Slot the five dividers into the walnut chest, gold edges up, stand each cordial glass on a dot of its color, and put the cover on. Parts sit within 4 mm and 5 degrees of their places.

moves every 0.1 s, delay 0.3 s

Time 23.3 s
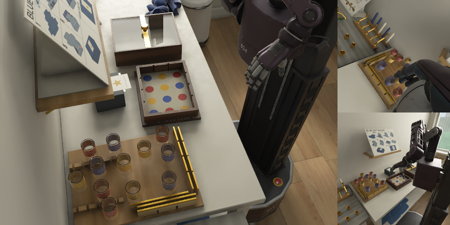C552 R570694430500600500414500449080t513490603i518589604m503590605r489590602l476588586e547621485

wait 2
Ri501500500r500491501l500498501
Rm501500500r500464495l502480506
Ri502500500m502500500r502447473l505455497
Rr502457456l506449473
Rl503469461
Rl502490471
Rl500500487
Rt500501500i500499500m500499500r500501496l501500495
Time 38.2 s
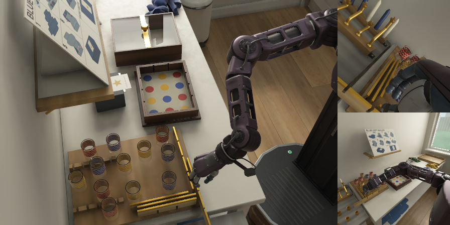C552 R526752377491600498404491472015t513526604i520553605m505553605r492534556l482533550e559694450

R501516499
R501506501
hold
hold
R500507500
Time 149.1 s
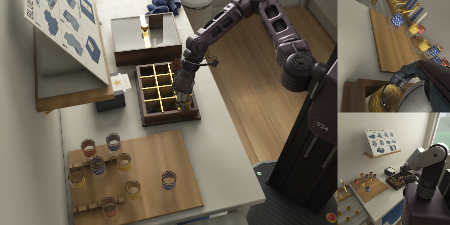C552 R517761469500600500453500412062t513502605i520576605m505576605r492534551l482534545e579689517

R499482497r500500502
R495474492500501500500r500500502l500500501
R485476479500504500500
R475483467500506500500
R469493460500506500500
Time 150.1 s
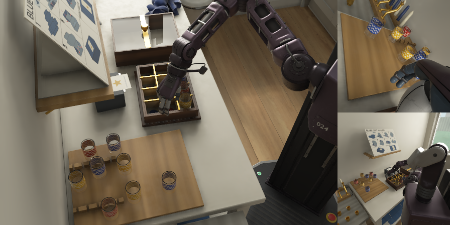C552 R500750449501600500442501418062t513502605i520576605m505577605r492533555l482533550e559680507

R467500458500508501500
R467499458500508501500
R468499458500507501500
R468499458500507501500
R468500459500507502500
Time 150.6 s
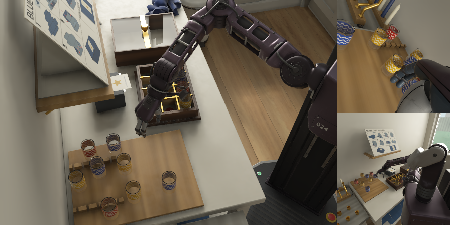C552 R483750426501600500432501427062t513502605i520576605m505577605r492533555l482533550e539689493

R471502462500507502500
R477508471500505501500
R486510481501503501500
R494506491
R499501498
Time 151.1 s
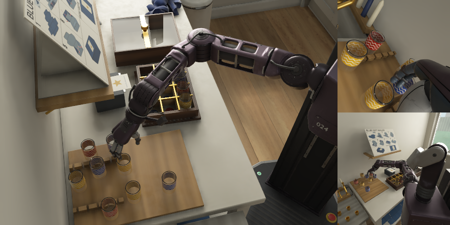C552 R467752407501600499424500435062t513502605i520576605m505577605r492533555l482533550e527708475

R501499501500500501500
hold
R501502500t500509500i500491500m500490500
R500508500t500511500i500488500m500488500
R500513500t500511500i500489500m500488500
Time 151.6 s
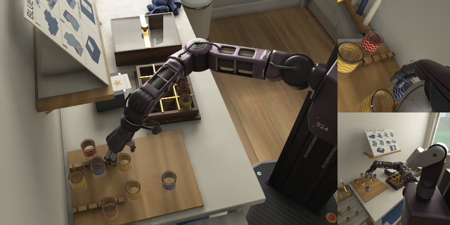C552 R465754405500600500423500436062t513502605i520576605m505577605r492533555l482533550e526710472

R500516499t500504500i500495500m500495500
R501515499t500499500i500499500m500499500
R501509500t501504499i500498499m500499499
Rt501510499i499495499m500496499r500500498l500500498
R501500500t501511499l501500498
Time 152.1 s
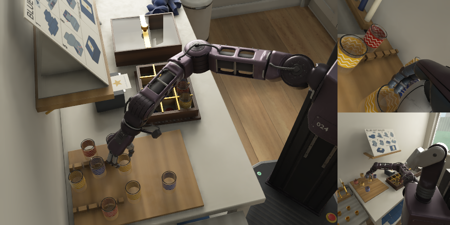C552 R465760405500600500423500436041t512511605i520565606m505565605r492533555l482533550e526712471

R501494500t501513498i499493499m500494499r500500497
R501480500t501514498i500492499m500493499l501500498
R501466500t501515498i500491499m500492499r500500498
R501458500i499490499m500492498r500500498l500500498
R504458506i499491499r500500498l500500498
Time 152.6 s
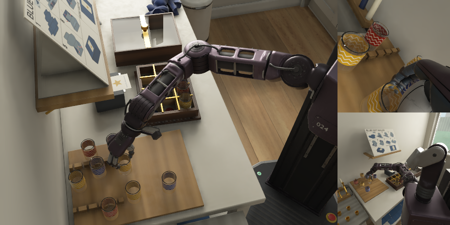C552 R465758405500600500423500436038t513513604i520564605m505564605r492533552l483533547e526711471

R507466522
R511477538500499500500m500494498r500501498l500501498
R514488548499498500500
R516497551500498500500t500514498i499493499
R516500553500498500500r500501499l500501499e530464536
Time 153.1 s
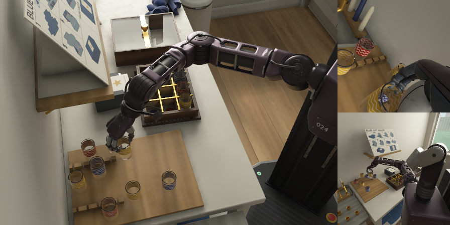C552 R467740413500600500423500436038t513512605i520563605m505563605r492533549l482533545e529702479

R516500552500498500500e530470530
R516500553500498499500t501514498
R515500553500498499500
R514499552r499501499
R515499552500498500500
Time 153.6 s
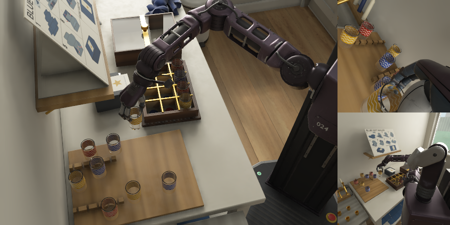C552 R476740441499600500426499433038t512512605i520563606m505563605r492535548l482535543e545685498

R516500552
R515500552501498499500
R515500551501498499500
R515500552501498500500
R515500551501498500500
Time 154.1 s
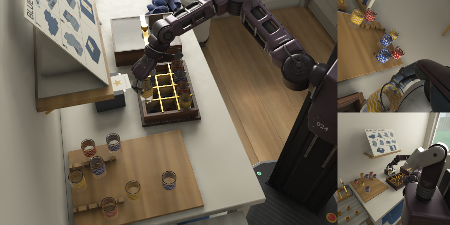C552 R484740470499600499428499431038t512512605i520563606m505563605r491536547l482535543e561682508

R515500551501498500500
R515500551500498499500
R514500548500498499500
R511499540
R508499528501499500500
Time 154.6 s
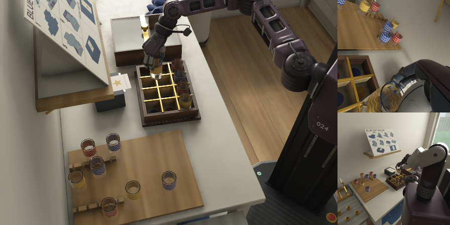C552 R492740498499600499431499428038t512512605i520563606m505563605r491536547l482535543e572689515

R504499513
hold
R500499498
hold
R500504499t502514498m500494499
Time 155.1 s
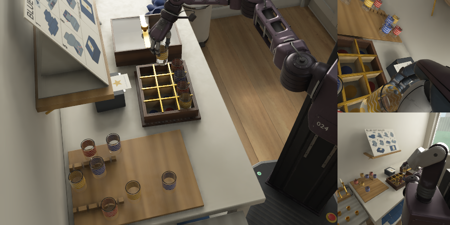C552 R495740511499600499432499427038t512512605i520563606m505563605r491536547l482535543e574692516

R499514499500500499500
R499524498
R500530498
R500531499
R500528499
